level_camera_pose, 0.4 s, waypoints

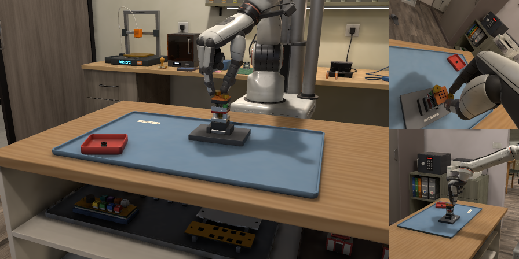R 59 176 909, -9 100 -4, -90 -10 -42, 5, tips 21 46 177, 23 83 179, 9 64 89, -14 61 79, -31 59 73. Base. Camera 312, 0 30 95, 100 -1 0
R515544477491600496410490458005t500500500i500500500m500500500r500500500l500500500 B500500500

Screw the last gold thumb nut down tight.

R515544477491600496410490458019t501489500i499513499m500497505r500498505l501498504
